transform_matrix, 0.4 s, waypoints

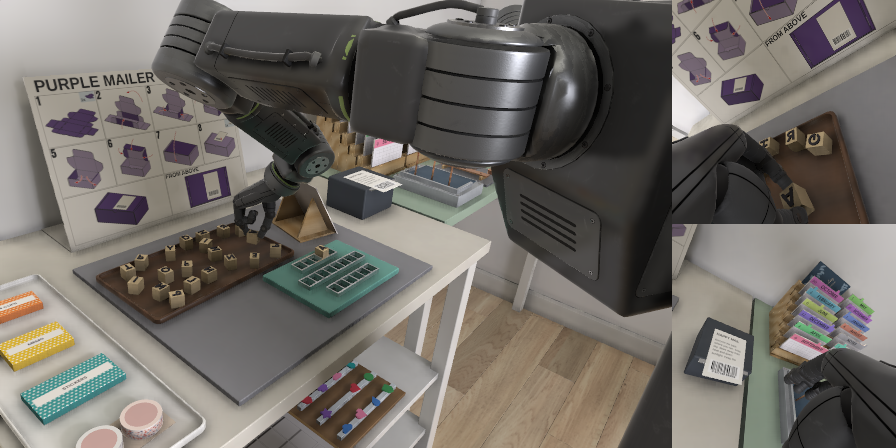R 553 -135 1050, 0 0 -100, 100 0 0, 81, tips 13 -10 103, 18 89 104, 3 90 105, -11 90 102, -24 88 86. L 560 258 851, 0 1 -100, -58 -81 -1, 7, tips 13 -26 104, 13 -54 105, 6 -37 59, -8 -34 53, -17 -32 48. Base. Camera -247 459 1275, 82 -37 -43, -37 -92 9
right matrix: 0.001 1.000 -0.002 0.553 1.000 -0.001 -0.001 -0.135 -0.001 -0.002 -1.000 1.050; gripper: 0.081; thumb: 0.013 -0.010 0.103; index: 0.018 0.089 0.104; middle: 0.003 0.090 0.105; ring: -0.011 0.090 0.102; little: -0.024 0.088 0.086
left matrix: 0.812 -0.584 0.003 0.560 -0.584 -0.812 0.007 0.258 -0.001 -0.008 -1.000 0.851; gripper: 0.007; thumb: 0.013 -0.026 0.104; index: 0.013 -0.054 0.105; middle: 0.006 -0.037 0.059; ring: -0.008 -0.034 0.053; little: -0.017 -0.032 0.048
base: 0.000 0.000 0.000

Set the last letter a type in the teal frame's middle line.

right matrix: 0.001 1.000 -0.001 0.553 1.000 -0.001 -0.001 -0.135 -0.001 -0.001 -1.000 1.050
left matrix: 0.536 -0.841 -0.076 0.548 -0.844 -0.535 -0.043 0.243 -0.005 0.087 -0.996 0.890; gripper: 0.000; thumb: 0.014 -0.037 0.101; index: 0.015 -0.043 0.101; middle: 0.006 -0.037 0.056; ring: -0.008 -0.034 0.051; little: -0.017 -0.033 0.045
